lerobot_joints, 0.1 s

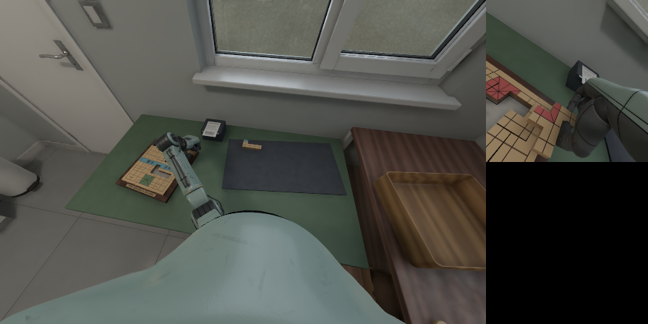R joints -41 29 83 -29 -88 49, 629 367 55, 1 1 -100, 98 -21 1, 11, tips 23 35 129, 24 76 131, 8 54 76, -13 52 67. Torso joints 544. Base. Camera 102 9 780, 57 7 -82, 13 -99 0
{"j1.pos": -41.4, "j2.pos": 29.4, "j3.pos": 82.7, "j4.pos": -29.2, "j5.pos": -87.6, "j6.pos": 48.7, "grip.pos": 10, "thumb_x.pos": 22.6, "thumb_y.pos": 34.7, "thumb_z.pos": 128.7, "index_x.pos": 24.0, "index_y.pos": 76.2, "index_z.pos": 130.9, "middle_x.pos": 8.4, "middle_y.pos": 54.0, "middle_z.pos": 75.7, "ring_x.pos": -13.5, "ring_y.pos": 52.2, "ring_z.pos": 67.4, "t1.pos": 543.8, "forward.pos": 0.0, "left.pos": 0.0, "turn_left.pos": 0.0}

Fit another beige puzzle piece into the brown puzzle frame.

{"j1.pos": -45.1, "j2.pos": 34.8, "j3.pos": 72.4, "j4.pos": -30.7, "j5.pos": -85.0, "j6.pos": 54.9, "grip.pos": 0, "thumb_x.pos": 23.6, "thumb_y.pos": 46.3, "thumb_z.pos": 124.0, "index_x.pos": 25.7, "index_y.pos": 64.5, "index_z.pos": 124.9, "middle_x.pos": 8.4, "middle_y.pos": 53.2, "middle_z.pos": 76.4, "ring_x.pos": -13.5, "ring_y.pos": 52.3, "ring_z.pos": 67.4, "t1.pos": 543.9, "forward.pos": 0.0, "left.pos": 0.0, "turn_left.pos": 0.0}
